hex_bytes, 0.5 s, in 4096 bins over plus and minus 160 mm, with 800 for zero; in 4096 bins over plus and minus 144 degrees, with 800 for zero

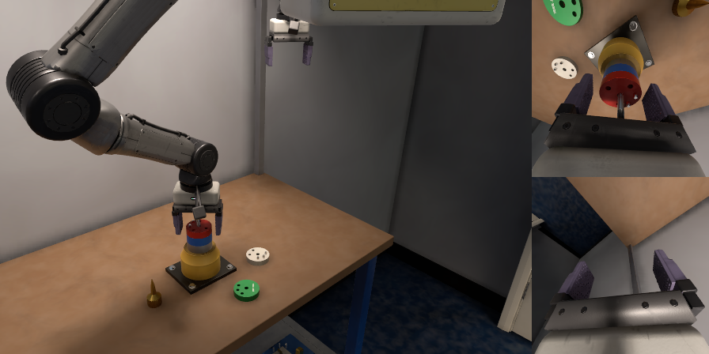R 64 209 1162, 0 100 0, -97 0 -24, 94. L -141 520 815, 0 100 0, -100 0 -1, 78. Base. Camera 647, 1 43 90, 100 -2 0

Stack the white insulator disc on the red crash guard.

80080080080080080000076166B4EF8008008362B5800800800
